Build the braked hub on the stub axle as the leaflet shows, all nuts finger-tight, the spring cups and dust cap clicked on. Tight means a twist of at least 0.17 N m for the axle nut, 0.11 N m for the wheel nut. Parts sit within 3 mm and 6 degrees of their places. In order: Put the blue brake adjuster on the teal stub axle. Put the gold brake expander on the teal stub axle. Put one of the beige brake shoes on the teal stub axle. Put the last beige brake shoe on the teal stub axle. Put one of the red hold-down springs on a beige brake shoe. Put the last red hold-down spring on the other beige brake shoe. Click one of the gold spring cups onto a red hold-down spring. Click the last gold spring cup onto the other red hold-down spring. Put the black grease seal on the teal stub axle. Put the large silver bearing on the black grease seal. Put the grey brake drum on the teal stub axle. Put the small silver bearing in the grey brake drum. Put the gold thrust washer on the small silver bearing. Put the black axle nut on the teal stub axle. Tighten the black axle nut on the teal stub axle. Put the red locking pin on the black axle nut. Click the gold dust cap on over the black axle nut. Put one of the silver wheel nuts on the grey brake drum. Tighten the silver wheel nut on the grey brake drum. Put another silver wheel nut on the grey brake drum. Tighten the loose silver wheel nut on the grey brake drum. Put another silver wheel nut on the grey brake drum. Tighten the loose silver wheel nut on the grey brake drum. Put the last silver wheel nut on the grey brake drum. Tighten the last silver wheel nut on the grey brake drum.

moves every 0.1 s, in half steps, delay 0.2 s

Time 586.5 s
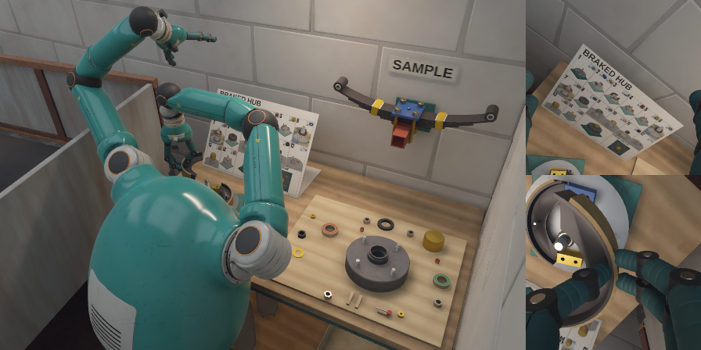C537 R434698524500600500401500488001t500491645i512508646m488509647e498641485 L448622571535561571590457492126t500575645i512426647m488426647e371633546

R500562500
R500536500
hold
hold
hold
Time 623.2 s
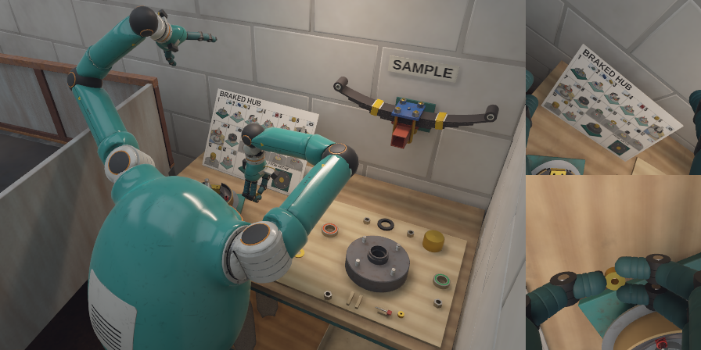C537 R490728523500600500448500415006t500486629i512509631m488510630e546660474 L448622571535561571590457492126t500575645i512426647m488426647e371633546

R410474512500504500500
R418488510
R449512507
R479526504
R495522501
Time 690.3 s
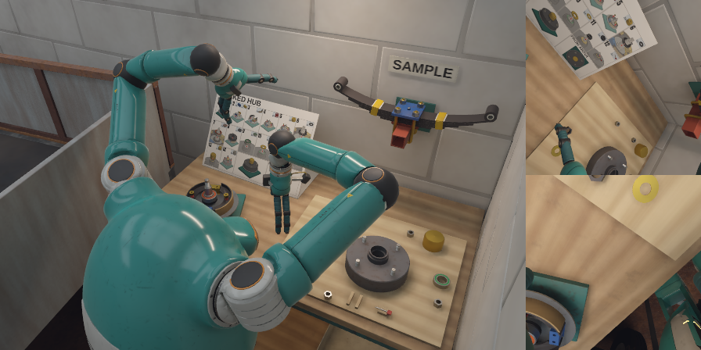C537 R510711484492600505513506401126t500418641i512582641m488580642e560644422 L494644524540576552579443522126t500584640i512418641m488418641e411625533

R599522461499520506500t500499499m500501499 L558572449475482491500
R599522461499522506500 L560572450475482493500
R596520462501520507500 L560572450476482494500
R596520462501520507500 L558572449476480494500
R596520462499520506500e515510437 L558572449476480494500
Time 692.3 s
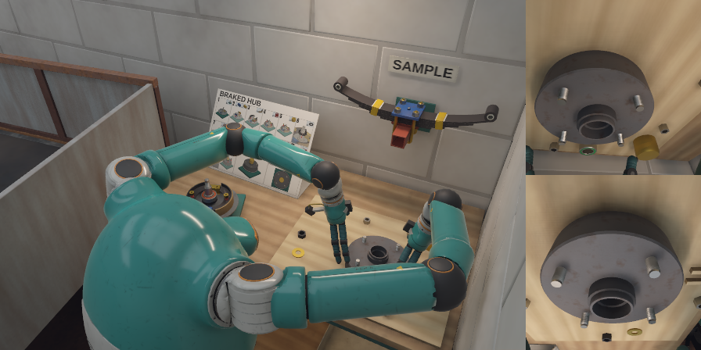C537 R591729452476596515454502411126t500414639i512585640m488586640e578659375 L556723466528596502519493598126t500586639i512415640m488415640e480667511

hold
L500500500
hold
hold
Le502476501
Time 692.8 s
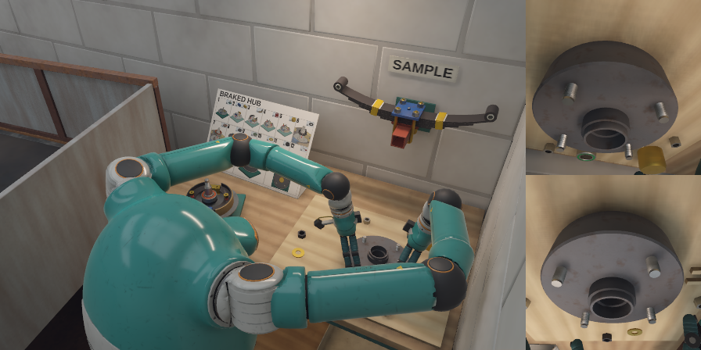C537 R591729452476596515454502411126t500414639i512585640m488586640e578658375 L561729462527596498512498599126t500586639i512415640m488415640e483671507

Le504446500
Le506430496
L500500500e507428490
L501498498e507428484
Le507432479
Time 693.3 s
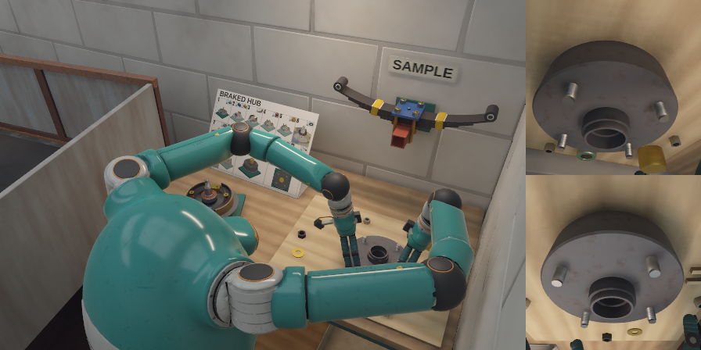C537 R591729452476596515454502411126t500414639i512585640m488586640e578658375 L561729463528596499512498599126t500586639i512415640m488415640e484662507

Le507436475
Le505438469
L500498500500502500500e506442463
Le507446461
Le505458465
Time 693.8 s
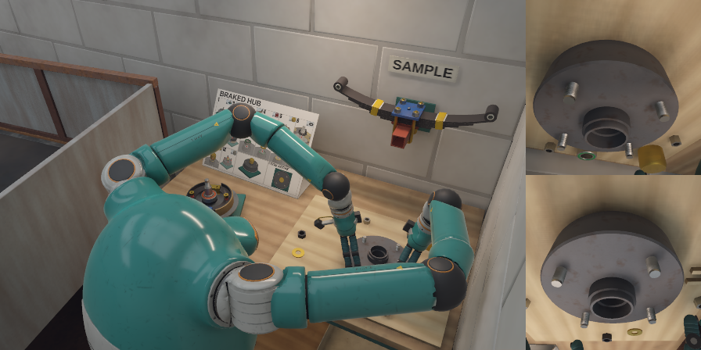C537 R591729452476596515454502411126t500414639i512585640m488586640e578658375 L561729462528596499512498599126t500586639i512415640m488415640e486644500

hold
hold
hold
hold
hold
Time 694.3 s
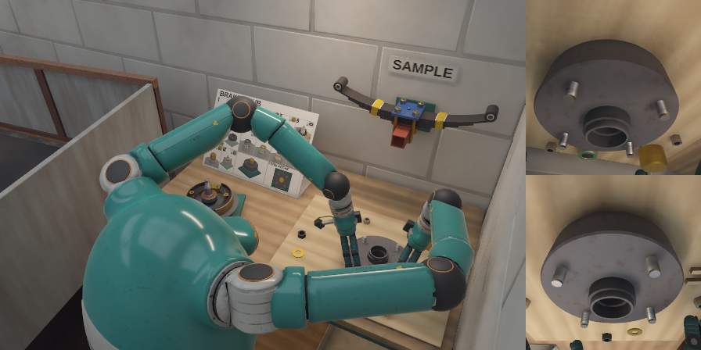C537 R591729452476596515454502411126t500414639i512585640m488586640e578658375 L561729463527596499513498599126t500586639i512415640m488415640e487635494

R499514502 L504512495
R498530504 L508526493
R496540505 L509536491
R496540505 L510536492
R494534504 L510530493
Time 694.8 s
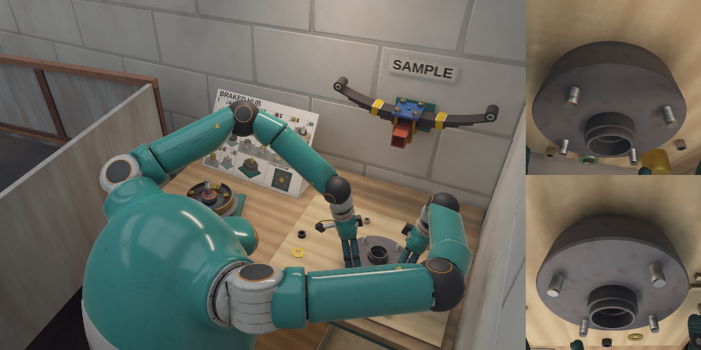C537 R591733453476596514454502411126t500414639i512585640m488586640e578660376 L562732461527596499513498599126t500586639i512415640m488415640e488638493

R492526503 L506524496
R495514502 L503514497
L503504499
hold
hold
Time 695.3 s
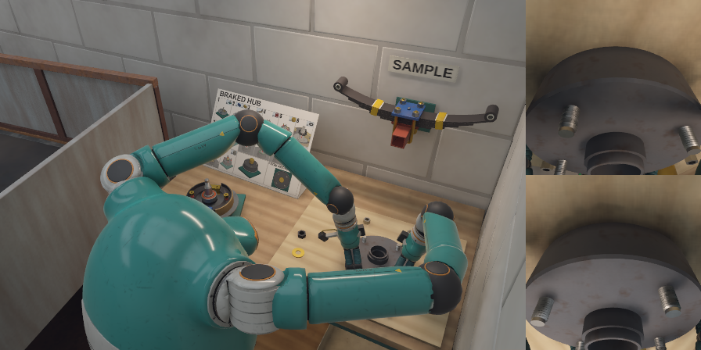C537 R589740454476596515454502411126t500414639i512585640m488586640e578664377 L563739460527596499513498599126t500586639i512415640m488415640e490643490

R497500501t500504503i500496503m500496503 L503500499t500495503i500505503m500505503
R496500500t500512507i500488507m500488507 L505500498t500487507i500513507m500513507
R495500502i500487506m500488506 L505500498t500487506i500513506
R495500502t500509504i500487504m500487505 L505500498t500501499i500512504m500499500
R492502503t500505502i500498501m500495502 L508502497t500496502i500501501m500506503
R490502502t500519506i500490503m500484505 L511500496t500481507i500509503m500518506
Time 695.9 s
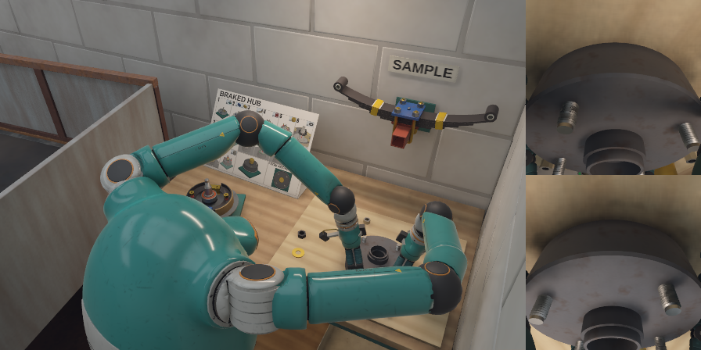C537 R589740454476596515454502411126t500419642i512576645m488580643e578664377 L564738460527596499513497599126t500582642i512424645m488419643e491644490

R488500503t500534509i500480505m500473508 L511498496t500465510i500520505m500529508
R485500504t500538509i500476505m500470508 L511500494t500461510i500525505m500532509
R482502505t500542509i500477505m500465510 L514500493t500459510i500524505m500536510
R480502506i500476504m500465509 L517500492i500525505
R480502506499498502500i500476504 Lt500459509
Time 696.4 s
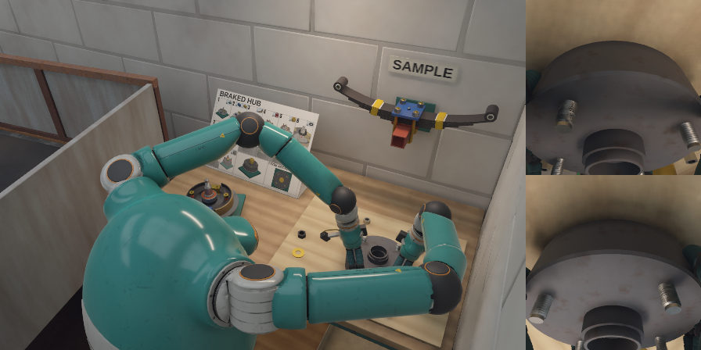C537 R589740454477596515454503411126t500421643i512565649m488579643e578664377 L565739460527596500512497599126t500580642i512432648m488419643e491644489

hold
hold
R477502507 L518498490
R477500507 L519496491
R477494507 L519490491
R477490507 L519486491
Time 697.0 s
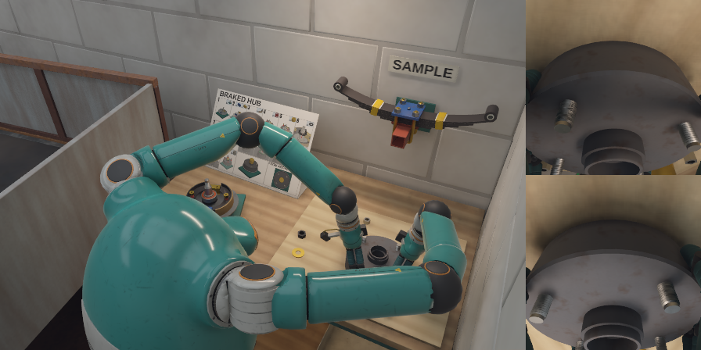C537 R589739454478596514454502411126t500421643i512564649m488578644e578663377 L565739460526596500512497599126t500580642i512433649m488419643e491644489

R476486509 L519482491
R476480509 L519478491
R475476511 L519472493
R475472513 L519468493
R474470514 L518464495498500495500
